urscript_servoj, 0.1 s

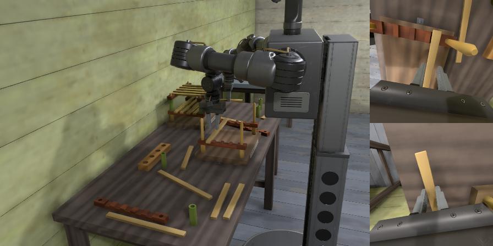R joints 81 66 -123 40 -57 27 73, 400 -768 47, 0 0 -100, -1 100 0, 21. L joints 97 -15 -108 100 -69 3 105, 373 -85 133, 0 0 -100, 99 -17 0, 28. Torso joints 761. Base. Camera 91 1308 715, 27 -89 -37, -96 -27 -6
servoj([1.4081, 1.1484, -2.1409, 0.6963, -1.0031, 0.4787, 1.2723]) # right
rq_move(206) # right
servoj([1.6929, -0.2684, -1.8895, 1.7367, -1.2020, 0.0609, 1.8272]) # left
rq_move(190) # left
set_torso([0.761])
set_base([0.000, 0.000, 0.0000])

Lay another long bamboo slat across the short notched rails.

servoj([1.5879, 1.2043, -2.1442, 0.7858, -1.1554, 0.3889, 1.2244]) # right
rq_move(255) # right
servoj([1.8070, -0.2211, -1.8318, 1.8104, -1.2099, 0.1538, 1.7454]) # left
set_torso([0.763])
set_base([0.000, 0.000, 0.0005])
